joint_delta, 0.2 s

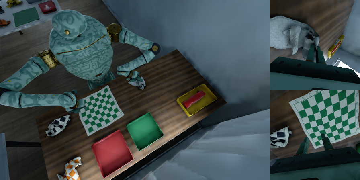R joints 128 50 -126 126 -107 81 -123, 412 -220 149, 0 1 -100, 18 98 1, 44. L joints 92 44 -121 137 101 -150 128, 384 300 69, 40 60 -69, 38 58 72, 8. Torso joints 256. Base. Camera 814 -3 1005, -37 21 -91, 50 87 0

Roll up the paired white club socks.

R500500500501500500501499 L556375382489564492651498 B500500500
